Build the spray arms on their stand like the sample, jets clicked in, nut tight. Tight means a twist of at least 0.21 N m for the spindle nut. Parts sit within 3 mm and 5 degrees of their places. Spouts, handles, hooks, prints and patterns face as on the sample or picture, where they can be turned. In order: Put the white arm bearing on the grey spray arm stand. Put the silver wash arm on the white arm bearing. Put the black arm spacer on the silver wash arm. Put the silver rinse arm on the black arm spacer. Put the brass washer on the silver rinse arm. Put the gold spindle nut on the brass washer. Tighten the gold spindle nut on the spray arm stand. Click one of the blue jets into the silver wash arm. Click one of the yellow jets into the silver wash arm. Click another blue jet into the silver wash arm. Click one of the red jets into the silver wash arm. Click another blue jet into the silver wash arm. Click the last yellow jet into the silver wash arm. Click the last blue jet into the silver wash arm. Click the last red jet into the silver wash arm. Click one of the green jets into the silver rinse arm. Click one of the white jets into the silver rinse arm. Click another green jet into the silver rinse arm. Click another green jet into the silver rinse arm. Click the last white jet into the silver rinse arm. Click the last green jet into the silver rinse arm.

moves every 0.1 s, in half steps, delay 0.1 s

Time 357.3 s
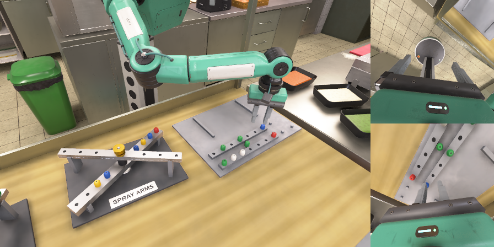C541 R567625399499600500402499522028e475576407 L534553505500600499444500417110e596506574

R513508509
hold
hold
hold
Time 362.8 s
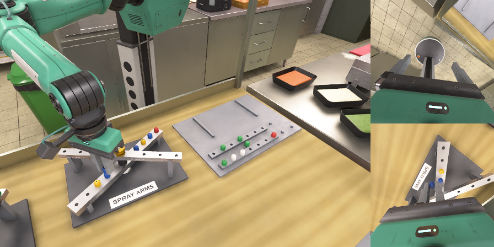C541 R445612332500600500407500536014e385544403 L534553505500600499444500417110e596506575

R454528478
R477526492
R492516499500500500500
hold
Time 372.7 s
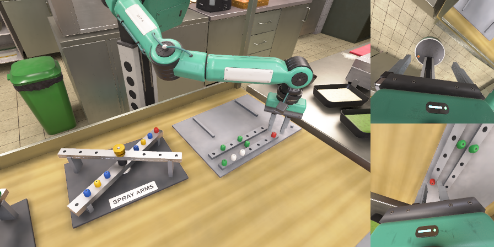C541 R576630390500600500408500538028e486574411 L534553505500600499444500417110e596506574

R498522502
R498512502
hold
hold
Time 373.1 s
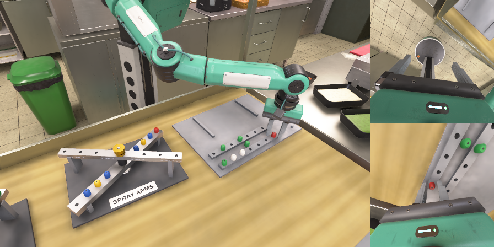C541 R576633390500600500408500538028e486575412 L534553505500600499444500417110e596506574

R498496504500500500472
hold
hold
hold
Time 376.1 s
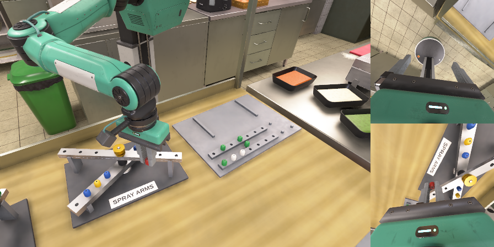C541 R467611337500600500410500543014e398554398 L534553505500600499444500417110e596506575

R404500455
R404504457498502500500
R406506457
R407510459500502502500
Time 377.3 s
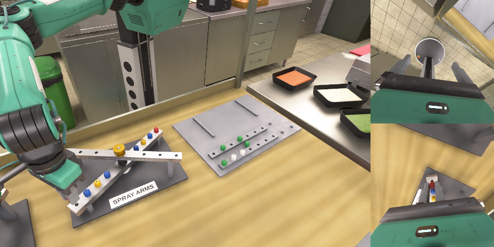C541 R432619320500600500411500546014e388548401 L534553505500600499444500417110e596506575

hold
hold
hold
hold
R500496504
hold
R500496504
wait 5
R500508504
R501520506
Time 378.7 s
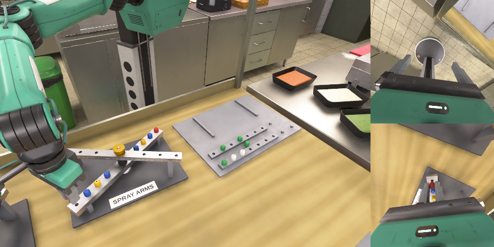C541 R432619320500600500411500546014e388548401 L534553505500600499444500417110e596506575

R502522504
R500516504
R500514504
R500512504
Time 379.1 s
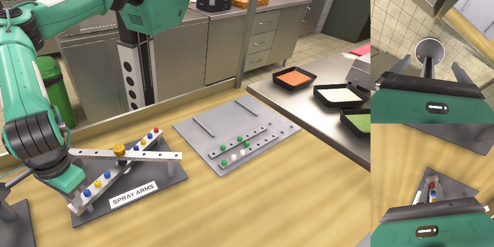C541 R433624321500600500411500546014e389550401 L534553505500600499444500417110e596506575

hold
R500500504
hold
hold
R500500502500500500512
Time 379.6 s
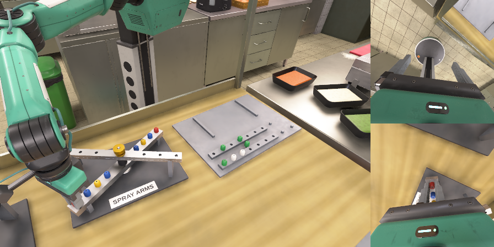C541 R433625321500600499411500546014e389550401 L534553505500600499444500417110e596506575

hold
hold
hold
R500486504
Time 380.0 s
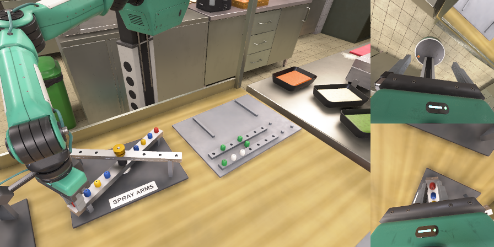C541 R433626321500600500411500546026e389550401 L534553505500600500444500417110e596506575

R500472504
R498470504
R498480504
R500490502
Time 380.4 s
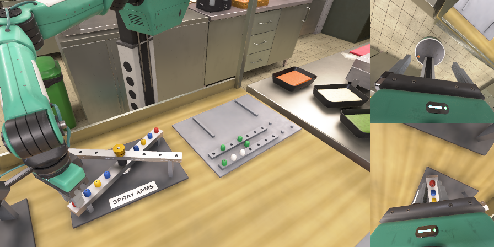C541 R433621321500600500411500546026e388548401 L534553505500600499444500417110e596506575

hold
hold
hold
R500496504500500500474
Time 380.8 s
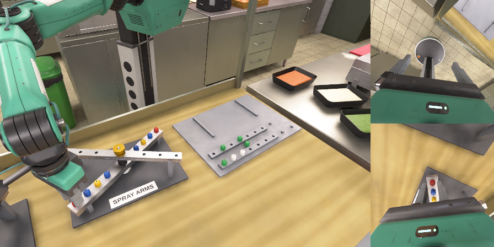C541 R433621321500600500411500546026e388549401 L534553505500600499444500417110e596506575

hold
hold
hold
R498502502
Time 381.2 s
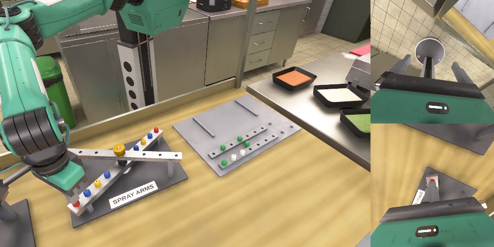C541 R433621321500600500411500546000e388549401 L534553505500600499444500417110e596506575

R498512504
R500520504
R500528504
R500536504
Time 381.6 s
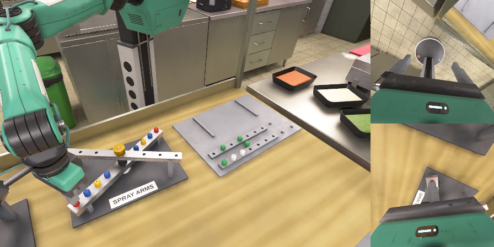C541 R433622321500600499411501546000e389549401 L534553506500600499444499417110e596506575

hold
hold
hold
hold
R500512504
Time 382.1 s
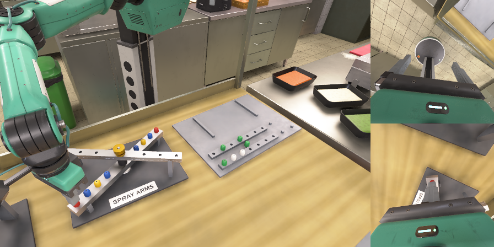C541 R433622321501600499411501546000e389550401 L534553506500600499444499417110e596506574

R502492504
R513478509
R530468519
R558466529
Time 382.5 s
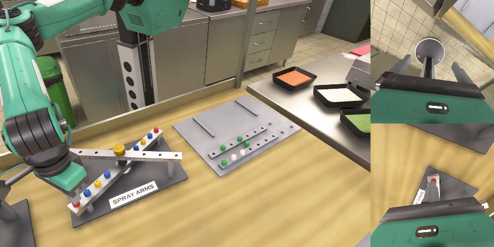C541 R436619322500600500411500546000e388549401 L534553505500600500444500417110e596506575

R579472537500500500528
R593482539
R597486539
R595488541
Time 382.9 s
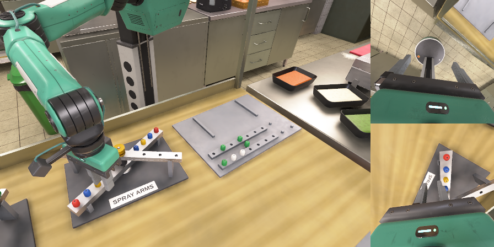C541 R458615331500600500411500546028e394552399 L534553505500600499444500417110e596506575

R595488541
R596490543
R596492543
R597496541
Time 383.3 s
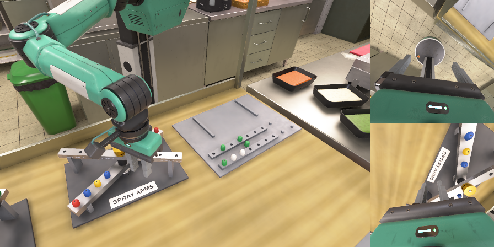C541 R477613338500600500411500546028e404558396 L534553505500600499444500417110e596506575

R597498541
R595500541
R595500541
R597504541
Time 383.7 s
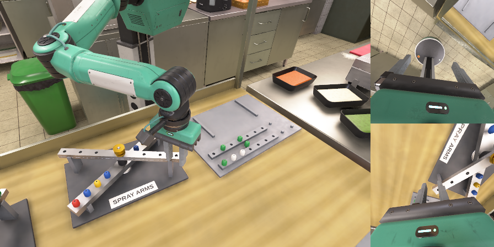C541 R498614346500600500411500546028e418564394 L534553505500600499444500417110e596506575

R597508541
R595514541
R589522538
R577530533
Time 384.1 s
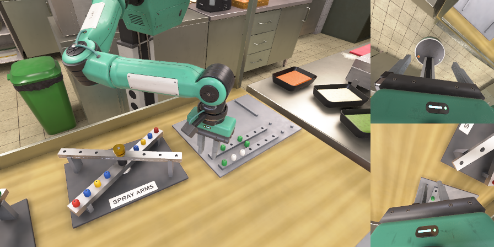C541 R519618355500600500411500546028e435569394 L534553505500600499444500417110e596506574

R562538528
R536536519
R515530511
R504516504
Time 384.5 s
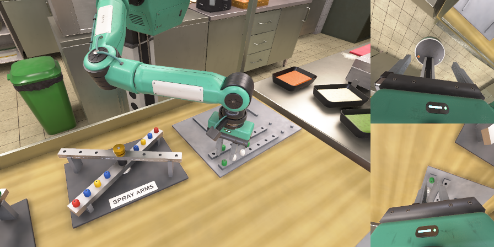C541 R529626358500600500411500546028e443572396 L534553505500600499444500417110e596506574

hold
hold
hold
hold
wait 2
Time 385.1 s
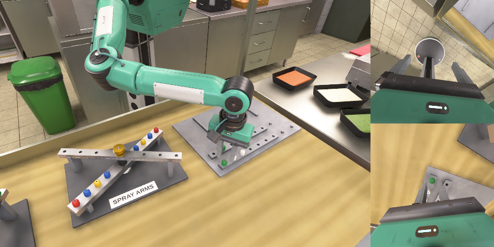C541 R529626358500600500411500546028e444573396 L534553505500600499444500417110e596506574

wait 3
R498514502
R498528504
R500530504
R500522502
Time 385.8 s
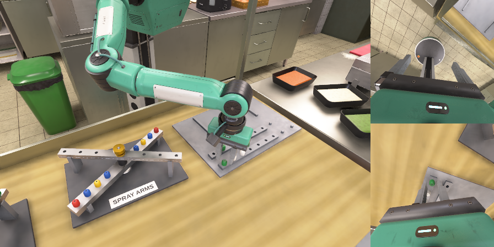C541 R529631358500600500411500546028e444574397 L534553505500600499444500417110e596506574

R498512502
R498502504
hold
R500496502500500500472
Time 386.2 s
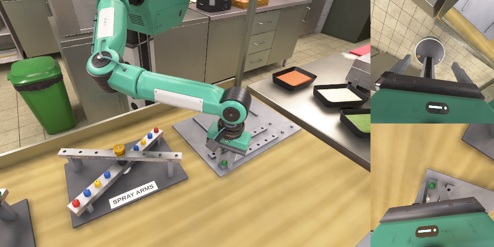C541 R529633359500600500411500546028e444575397 L534553505500600499444500417110e596506574

hold
hold
hold
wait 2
R498476504
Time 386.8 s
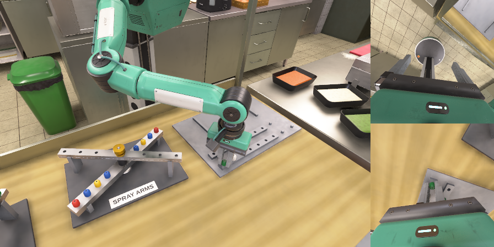C541 R529633358500600500411500546014e444575397 L534553505500600499444500417110e596506574

R492452503
R474436500
R452432498
R430438496
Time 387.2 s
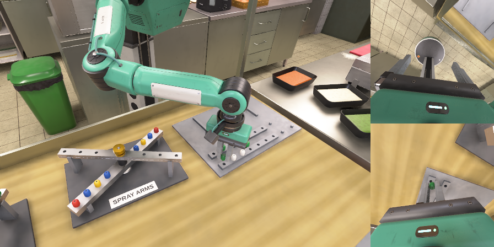C541 R523621358500600500411500546014e437570395 L534553505500600499444500417110e596506574

R416450494
R410460492
R406468493
R404476493
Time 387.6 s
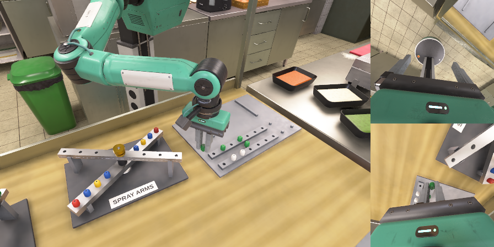C541 R506613356500600500411500546014e419564394 L534553505500600499444500417110e596506574

R404478493
R404482493
R406486493
R414492492
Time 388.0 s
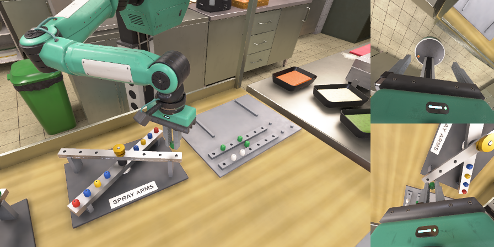C541 R483609354500600500411500546014e400556397 L534553505500600499444500417110e596506575

R428496493
R448500497
R466504501
R484502501
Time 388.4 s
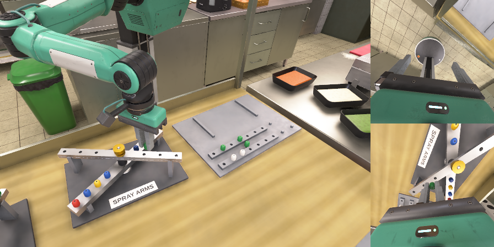C541 R471609352500600500411500546014e391549400 L534553505500600499444500417110e596506575

hold
R500498502
hold
hold
hold
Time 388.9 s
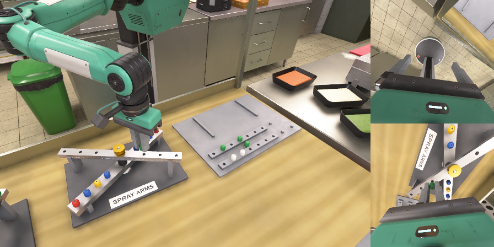C541 R470610352500600500411500546014e390549400 L534553505500600499444500417110e596506575

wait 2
R501512506
R501526508
R501528506
R500520504
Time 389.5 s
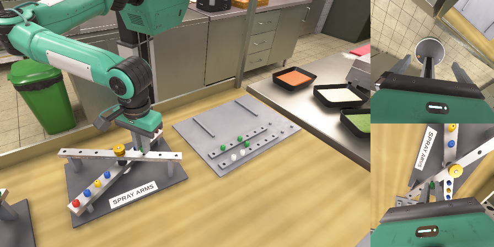C541 R470614353500600500411500546014e391550400 L534553505500600499444500417110e596506575

hold
R498500504
hold
hold
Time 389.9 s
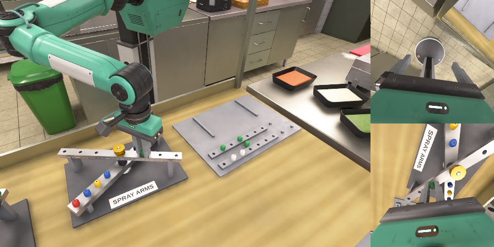C541 R470616353500600500411500546014e391550400 L534553505500600499444500417110e596506575

R500498504500500500512
hold
hold
hold
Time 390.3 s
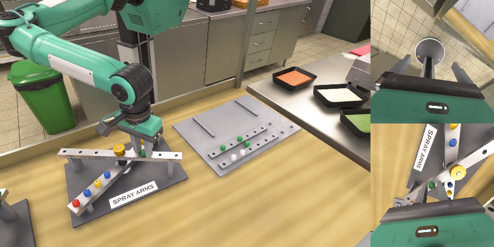C541 R470616353500600500411500546026e391550400 L534553505500600499444500417110e596506575

R500488502
R500472502
R500468504
R500480504
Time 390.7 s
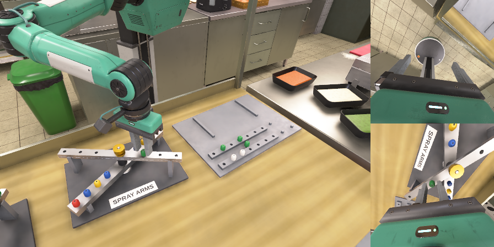C541 R470612353500600500411500546026e390549400 L534553505500600499444500417110e596506575

hold
hold
R500498502500500500474
hold
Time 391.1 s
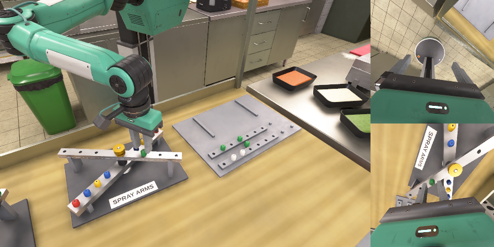C541 R470611353500600500411500546016e390549400 L534553505500600499444500417110e596506575

hold
hold
hold
R498506502
R498516502
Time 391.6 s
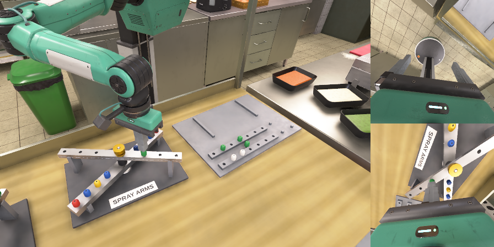C541 R470611353500600500411500546000e390550400 L534553505500600499444500417110e596506575

R500524504
R500530504
R500532502
hold
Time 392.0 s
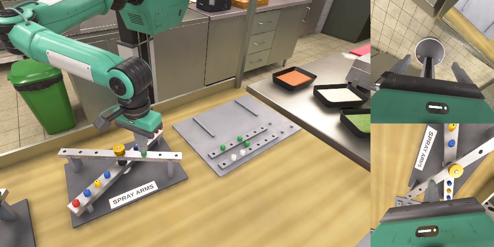C541 R470613353501600499411501546000e391550400 L534553506500600499444499417110e596506574

hold
hold
hold
R500512504
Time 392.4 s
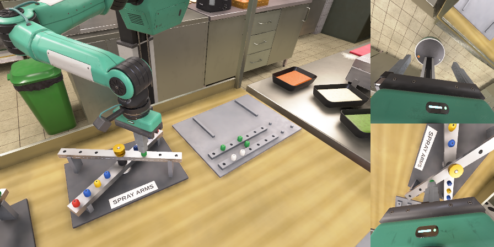C541 R470613353500600499411501546000e391550400 L534553506500600499444499417110e596506574

R502494504
R512482505
R527476509
R553484515
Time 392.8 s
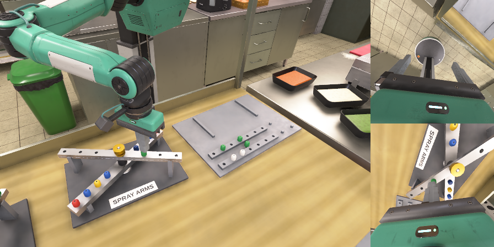C541 R473610353500600500411500546000e393551399 L534553505500600500444500417110e596506575

R577500519500500500528
R593512519
R597518517
R597520519
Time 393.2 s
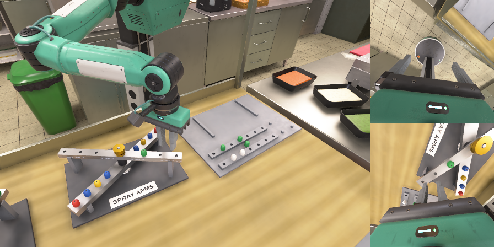C541 R493613356500600501411499546028e408561396 L534553505500600499444500417110e596506575

R594520521
R594520521
R597520519
R595524519
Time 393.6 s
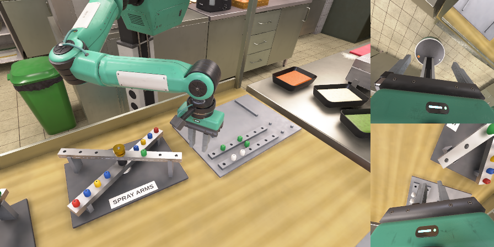C541 R514618360500600501411499546028e428569394 L534553505500600499444500417110e596506575

R593526519
R583524516
R569522514
R549518513
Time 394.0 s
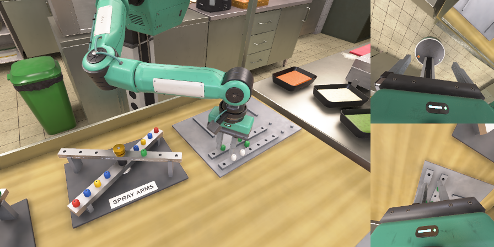C541 R532624363500600501411499546028e446573396 L534553505500600499444500417110e596506574

R531516509
R514508505
R504500502
hold
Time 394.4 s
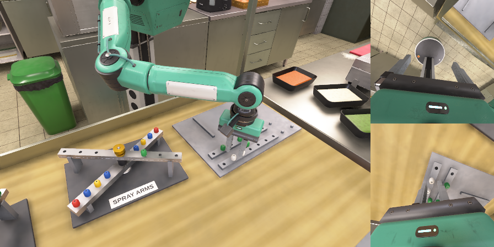C541 R537626364500600500411500546028e450574397 L534553505500600499444500417110e596506574

hold
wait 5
R498498504
hold
hold
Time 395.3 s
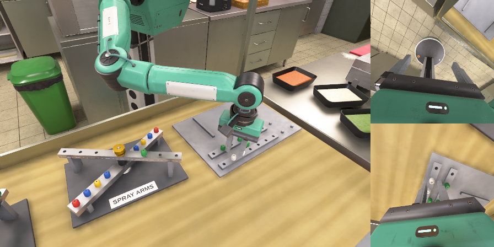C541 R537626364500600500411500546028e450574397 L534553505500600499444500417110e596506574

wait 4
R500512502
R500526502
R500528502
R500522502
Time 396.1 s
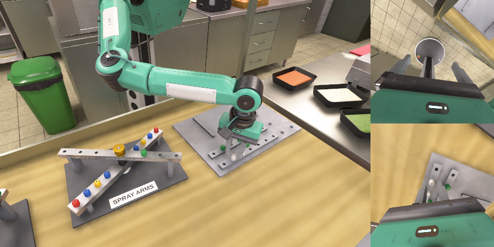C541 R537630364500600501411500546028e450575398 L534553505500600499444500417110e596506574

R498512504
hold
hold
R500496502498500500472
